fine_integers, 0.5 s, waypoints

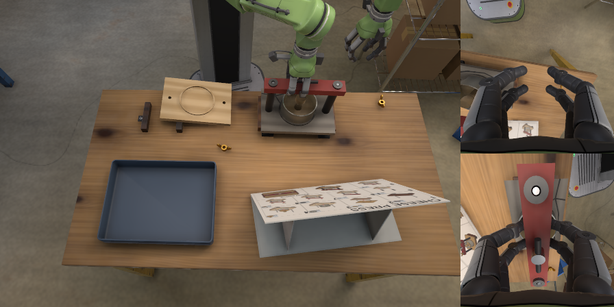R 540 84 1002, -1 0 -100, -96 28 1, 33, tips 19 -24 146, 18 25 146, -18 25 146, -18 -24 146. L 461 331 989, 0 0 -100, 11 99 0, 32, tips 18 23 147, 18 -24 147, -18 -24 147, -18 24 147. Base. Camera 1070 -230 1790, -41 8 -91, 23 97 -2
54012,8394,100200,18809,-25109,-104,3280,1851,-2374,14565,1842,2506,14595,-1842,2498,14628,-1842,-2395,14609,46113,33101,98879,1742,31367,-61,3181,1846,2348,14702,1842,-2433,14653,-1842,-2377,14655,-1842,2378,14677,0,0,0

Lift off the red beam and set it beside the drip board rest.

53758,7020,107040,18818,-25119,-124,1782,1845,1134,12720,1842,-2280,11642,-1842,-2374,11665,-1842,2337,11661,45994,33109,98888,1695,31325,-44,3161,1846,2348,14706,1842,-2450,14674,-1842,-2327,14650,-1842,2383,14673,1,11,6
